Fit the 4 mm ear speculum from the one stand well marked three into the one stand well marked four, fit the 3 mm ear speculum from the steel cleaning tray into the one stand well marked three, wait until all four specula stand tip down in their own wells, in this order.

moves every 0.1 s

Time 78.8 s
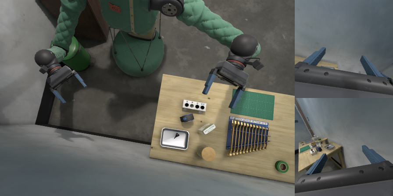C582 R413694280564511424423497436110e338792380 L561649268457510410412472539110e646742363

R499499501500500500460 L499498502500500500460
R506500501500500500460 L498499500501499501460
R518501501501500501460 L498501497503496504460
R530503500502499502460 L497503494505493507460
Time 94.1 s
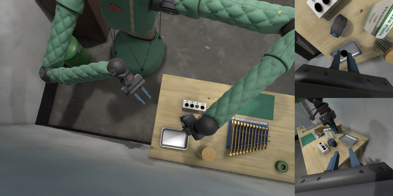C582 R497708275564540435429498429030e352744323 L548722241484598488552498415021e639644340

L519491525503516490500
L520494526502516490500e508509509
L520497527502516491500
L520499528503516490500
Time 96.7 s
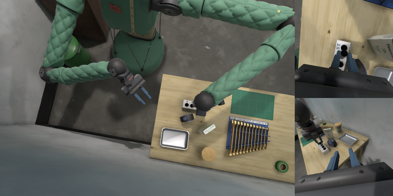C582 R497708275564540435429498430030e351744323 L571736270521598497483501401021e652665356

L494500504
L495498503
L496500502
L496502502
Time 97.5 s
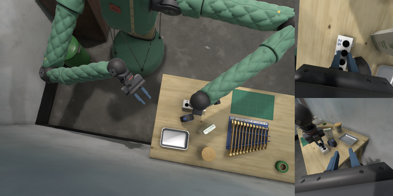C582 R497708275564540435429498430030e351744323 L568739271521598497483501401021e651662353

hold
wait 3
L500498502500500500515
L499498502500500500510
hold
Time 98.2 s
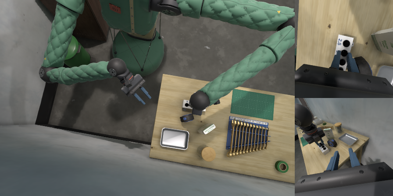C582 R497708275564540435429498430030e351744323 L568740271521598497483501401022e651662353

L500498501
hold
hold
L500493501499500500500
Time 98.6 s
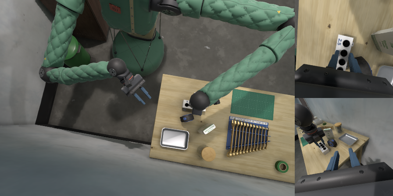C582 R497708275564540435429498430030e351744323 L568740271521598497483501401031e651662353

L501484501
L505475500496501500500
L511470499491502499500
L515469499488502499500
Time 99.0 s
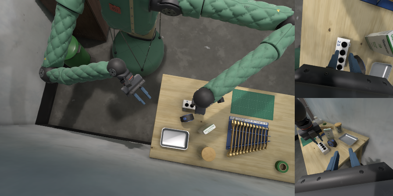C582 R497708275564540435429498429030e352744323 L570730270521597490481494402031e654670358

L516472498488502498500
L515476497488503498500e504569508
L515475497488503498500e500562507
L519471497486503498500e496557508
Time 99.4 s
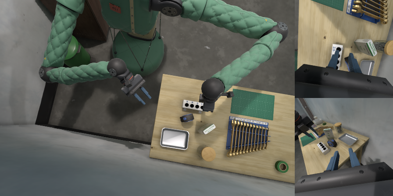C582 R497708275564540435429498430030e351744323 L577719268521593471477476406031e657702363

L522467496484503498500e495554510
L523469497485502497500e496536511
L520473497486502497500e499519513
L516477497489502498500e500512511
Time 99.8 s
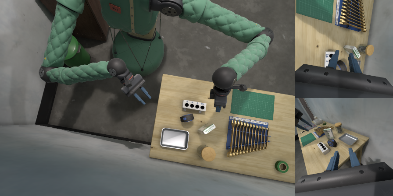C582 R497708275564540435429498429030e351744323 L586707267522584451473457414031e655720368

L512481498492501499500e499511506
L506488499e500505503
Le500501500
L500498501499500499500
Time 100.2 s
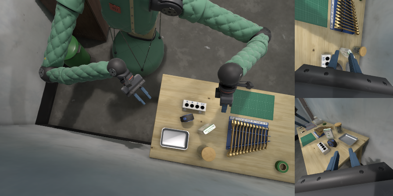C582 R497708275564540435429498430030e351744323 L590702266522581445472451417031e655724370

hold
hold
hold
hold
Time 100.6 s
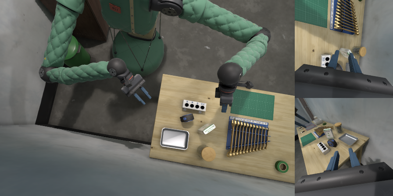C582 R497708275564540435429498429030e351744323 L590702266522580444471451418031e654724370

hold
hold
hold
hold
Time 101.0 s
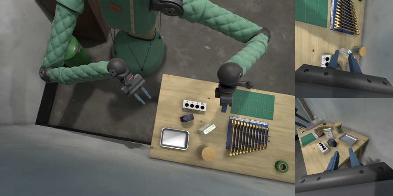C582 R497708275564540435429498430030e351744323 L590702266522580444471451418031e654724370

hold
hold
hold
hold
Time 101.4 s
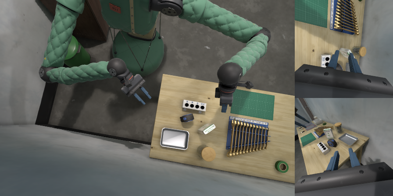C582 R497708275564540435429498430030e351744323 L590702266522580444471451418031e654724370

hold
hold
hold
hold
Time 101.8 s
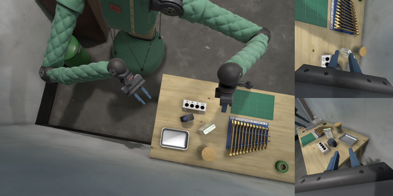C582 R497708275564540435429498430030e351744323 L590702266522580444471451418031e654724370

done
